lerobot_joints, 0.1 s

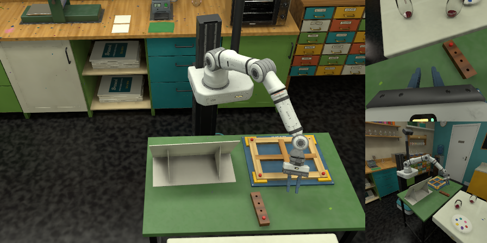R joints -18 62 67 -56 31 -94, 840 155 108, 59 -26 -77, -41 -91 -1, 27. Torso joints 610. Base. Camera 1663 -516 1470, -70 14 -70, 20 98 -1
{"j1.pos": -18.2, "j2.pos": 62.1, "j3.pos": 67.1, "j4.pos": -55.8, "j5.pos": 31.2, "j6.pos": -93.5, "grip.pos": 25, "t1.pos": 609.7, "forward.pos": 0.0, "left.pos": 0.0, "turn_left.pos": 0.0}

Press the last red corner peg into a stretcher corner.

{"j1.pos": -14.1, "j2.pos": 64.1, "j3.pos": 62.7, "j4.pos": -52.5, "j5.pos": 31.9, "j6.pos": -98.1, "grip.pos": 25, "t1.pos": 609.7, "forward.pos": 0.0, "left.pos": 0.0, "turn_left.pos": 0.0}
